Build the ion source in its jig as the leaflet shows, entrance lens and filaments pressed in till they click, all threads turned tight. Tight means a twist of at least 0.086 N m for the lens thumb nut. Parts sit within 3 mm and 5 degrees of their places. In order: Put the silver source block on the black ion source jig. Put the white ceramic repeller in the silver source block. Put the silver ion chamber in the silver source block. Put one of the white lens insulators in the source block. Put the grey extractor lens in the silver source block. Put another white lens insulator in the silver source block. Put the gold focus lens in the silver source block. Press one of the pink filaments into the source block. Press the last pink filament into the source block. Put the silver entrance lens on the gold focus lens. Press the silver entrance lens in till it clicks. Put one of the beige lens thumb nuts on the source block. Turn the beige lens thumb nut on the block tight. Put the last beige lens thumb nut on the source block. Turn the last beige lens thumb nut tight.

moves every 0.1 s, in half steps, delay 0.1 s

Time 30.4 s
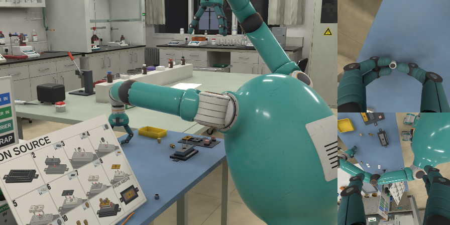C514 R531516620482597483575502433126t500425646i512574647m488574647e581511666 L440641668500600500600500499007t500513629i512488630m488490630e461569598

Lt500499500i500502500m500505500
Lt500500499i500501499m500500499
Lt500498497i500502498m500501498
hold
Lm500501500
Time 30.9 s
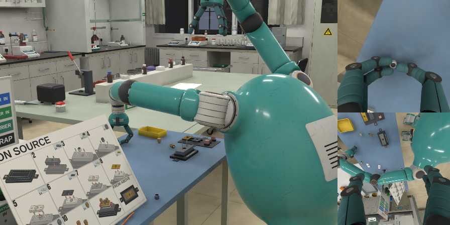C514 R531516620482597483575502433126t500425646i512574647m488574647e581511666 L440641668500600500600500499004t500512629i512489630m488493630e461569598

Lt500497499i500503499
hold
hold
L500482500500506500500i500504498
L500460500500512500500m500502500
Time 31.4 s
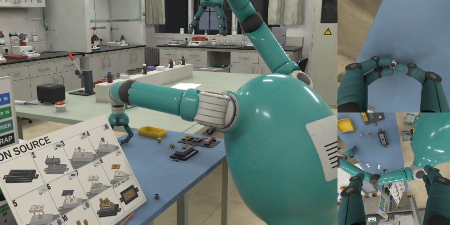C514 R531516620482597483575502433126t500425646i512574647m488574647e581511666 L440641668500600500600500499004t500512629i512489631m488493630e461569598

L500432500502520500500i500505498m500502499
L506418499500528500500t500497499
L532416503500534500500
L564428506500538500500e504450493
L589454507498540500500
